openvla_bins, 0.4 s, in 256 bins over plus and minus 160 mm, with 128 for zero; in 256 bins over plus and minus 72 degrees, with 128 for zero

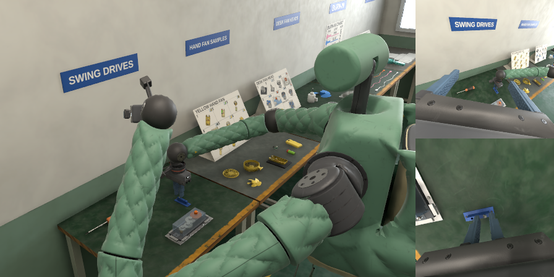R -129 247 1694, 1 89 45, -78 -27 56, 20. L -180 -72 1114, -29 -4 96, 96 -4 29, 110. Base. Camera 1022, 0 -90 -45

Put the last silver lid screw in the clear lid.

129 138 132 128 128 128 46 128 128 128 128 128 128 255 128 128 128
